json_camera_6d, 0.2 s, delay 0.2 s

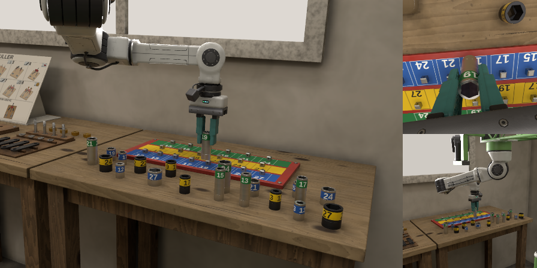R 15 15 1086, -5 97 22, -94 -12 31, 26. Base. Camera 356, 4 -97 -24
{"arm": {"position": [0.015, 0.015, 1.086], "rotation": [-0.331, 0.197, -0.923, -0.943, -0.117, 0.313], "gripper": 0.026}, "base": [0.000, 0.000, 0.000]}

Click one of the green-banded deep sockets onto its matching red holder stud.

{"arm": {"position": [0.055, -0.006, 1.170], "rotation": [-0.247, 0.221, -0.943, -0.968, -0.100, 0.230], "gripper": 0.000}, "base": [0.000, 0.000, 0.000]}
